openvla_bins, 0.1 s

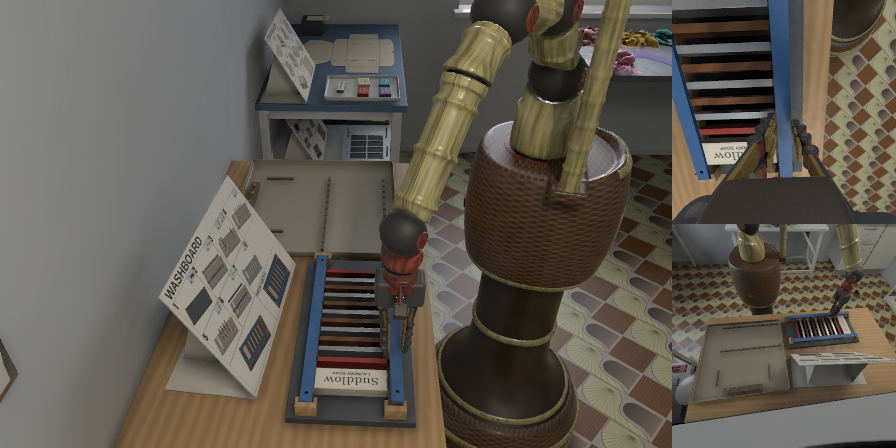R 121 240 1143, 1 81 58, 100 2 -5, 23. Base. Camera 950, -1 -81 -59

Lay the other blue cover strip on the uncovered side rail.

127 129 129 127 129 127 22 128 128 128
